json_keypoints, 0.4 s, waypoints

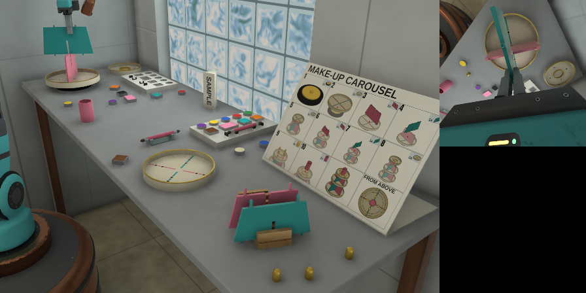R 653 304 228, 0 1 -100, 77 64 0, 5. Base. Camera -443 -1094 516, 76 48 -43, 54 -84 0
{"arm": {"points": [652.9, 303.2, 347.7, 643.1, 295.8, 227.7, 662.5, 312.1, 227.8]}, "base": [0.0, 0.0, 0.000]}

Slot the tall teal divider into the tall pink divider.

{"arm": {"points": [653.1, 303.1, 297.5, 645.4, 297.5, 177.4, 660.8, 310.4, 177.5]}, "base": [0.0, -0.1, 0.000]}
